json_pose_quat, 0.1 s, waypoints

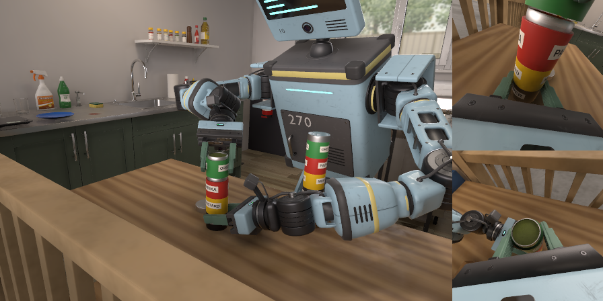R 581 43 1009, 57 54 -61, 69 -72 1, 53. L 576 37 882, 23 -93 -29, -97 -25 1, 53. Base. Camera 1002 526 1236, -65 -70 -28, -74 68 2
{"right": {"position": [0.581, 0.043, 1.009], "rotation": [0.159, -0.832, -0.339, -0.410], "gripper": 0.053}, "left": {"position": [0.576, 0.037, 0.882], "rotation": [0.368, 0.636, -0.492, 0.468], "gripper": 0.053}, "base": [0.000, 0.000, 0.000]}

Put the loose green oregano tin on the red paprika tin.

{"right": {"position": [0.581, 0.043, 1.005], "rotation": [0.159, -0.832, -0.337, -0.411], "gripper": 0.041}, "left": {"position": [0.575, 0.037, 0.876], "rotation": [0.367, 0.638, -0.493, 0.463], "gripper": 0.041}, "base": [-0.001, 0.000, 0.000]}
